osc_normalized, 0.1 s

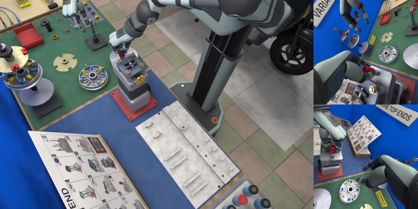R 536 -201 303, -22 26 -94, 76 64 0, 14, tips 12 21 104, 13 58 105, 5 37 62, -9 34 55. L 476 -65 258, -1 -2 -100, -87 50 0, 8, tips 13 -24 104, 13 -51 105, 5 -38 53, -9 -36 47. Base. Camera 723 452 880, -31 -37 -88, -80 59 4

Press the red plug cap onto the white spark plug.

[0.000, 0.000, 0.000, 0.000, 0.000, 0.000, 0.66, 0.000, 0.000, 0.000, 0.000, 0.000, 0.000, 0.000, 0.000, 0.000, 0.000, 0.000, 0.000, -0.001, 0.000, 0.006, 0.000, 0.000, 0.000, 1.00, 0.000, 0.006, -0.001, 0.000, 0.000, 0.000, 0.000, 0.007, 0.005, 0.000, 0.000, 0.000, 0.000, 0.000, 0.000]
